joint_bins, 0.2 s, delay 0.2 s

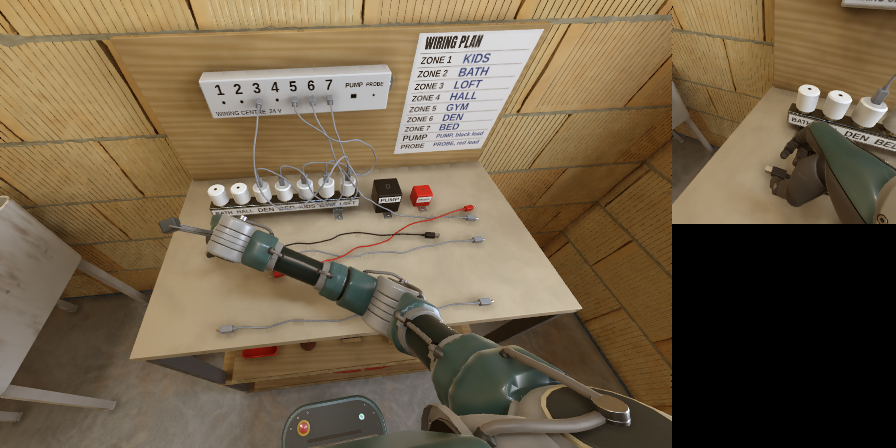R joints 38 -1 -59 92 9 -71 80, 519 243 44, 1 52 -85, 100 -4 -1, 17, tips 15 25 124, 15 69 125, 6 44 74, -10 40 66, -22 39 59. Torso joints 749. Base. Head -9 52. Camera 128 -12 583, 60 -9 -79, -15 -99 0

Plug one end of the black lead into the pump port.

128 128 128 127 128 129 128 46 128 128 128 128 128 128 128 128 128 128 128 128 128 128 128 128 128 128 128 128 128
